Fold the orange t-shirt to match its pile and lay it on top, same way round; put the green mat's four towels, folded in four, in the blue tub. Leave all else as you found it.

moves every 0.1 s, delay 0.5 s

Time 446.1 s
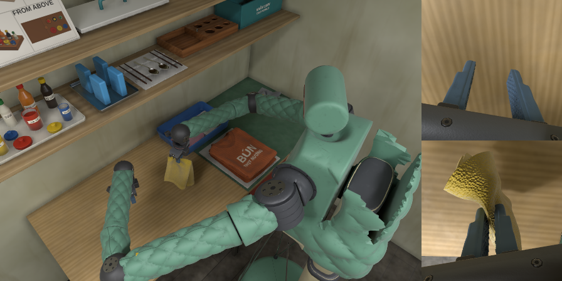C545 R459796512488598513546494588009e563759585 L403822467500600500461500592039e430744346

R505495540507488501500e519485515
R505494543508488501500e520484515
R505495544508488501500e522486514
R506496545508488501500e523490512
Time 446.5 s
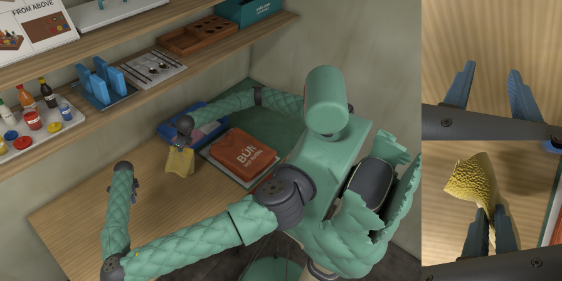C545 R461793527483597518535489593009e572752593 L403822467500600500460500592039e430744345

R505496546508489502500e524496510
R505496547508489502500
R506497549508488501500
R506497549508488501500
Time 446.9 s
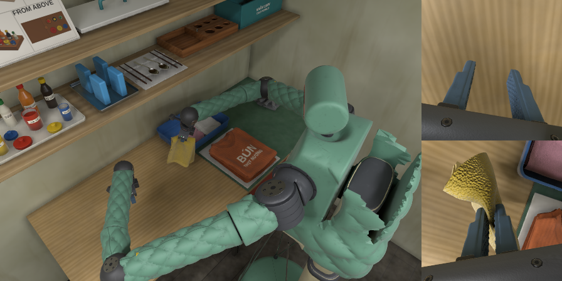C545 R462791542478594524521480596009e580747599 L403822467500600500461500592039e430744345

R506498549507489501500
R506498548507489500500
R507498550507489499500
R507499552507490498500e517489506
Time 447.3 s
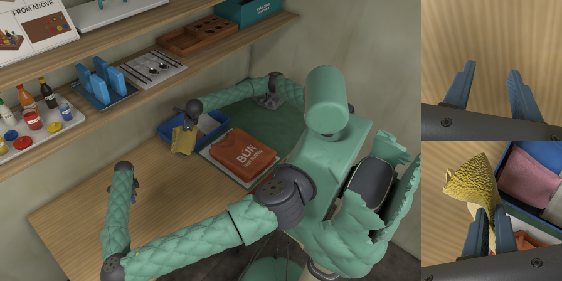C545 R464790562472591531506470595009e592743604 L403822467500600500461500592039e430744345

R508500554507490498500e516489505
R508500555507490498500e515491504
R509501554506490498500e513494503
R508501554507490498500e510495502
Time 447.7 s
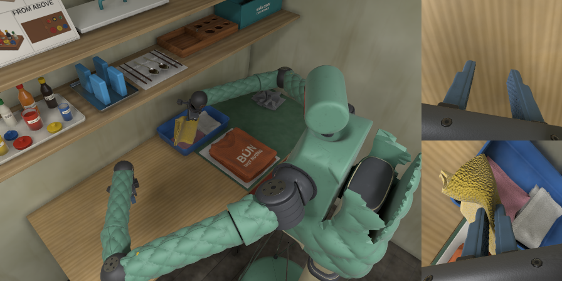C545 R467790587465587535488458590009e607738609 L403822467500600500461500592039e430744345

R507500552507489498500
R506500548507490498500
R505502543506491498500
R503502539506491498500
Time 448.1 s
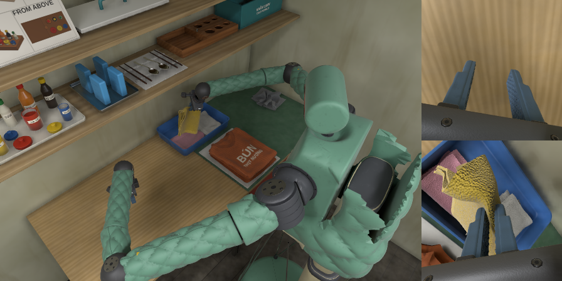C545 R470790607463585538475452584009e615733611 L403822468500600500460500592039e430744345

R503502534505493498500
R502502528503495498500
R502503525502495498500
R501503523503496498500e488501499
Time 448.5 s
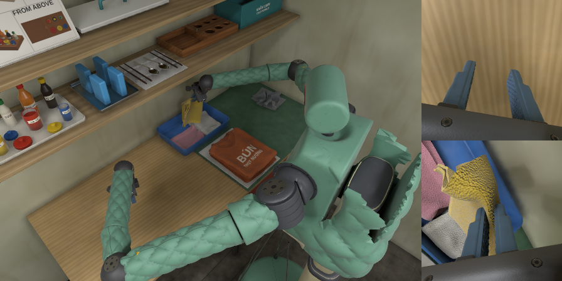C545 R473792632460582540460445573008e622730612 L403822468500600500460500592039e430744345

R501503520503497498500e486500499
R500503516502497499500e486501499
R501504514501497499500
R501503513502497499500
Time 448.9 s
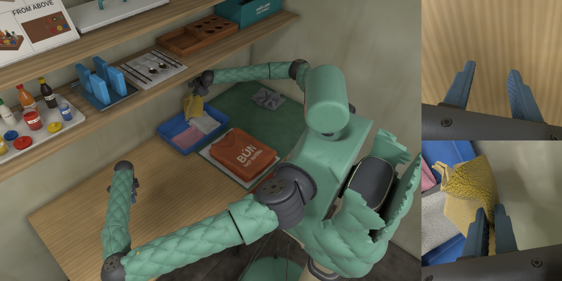C545 R474794645459582541452443567008e623730612 L403822468500600500461500592039e430744345

R500502511502497499500
R500502509502497499500
R500501506501498499500
R500501505501498499500
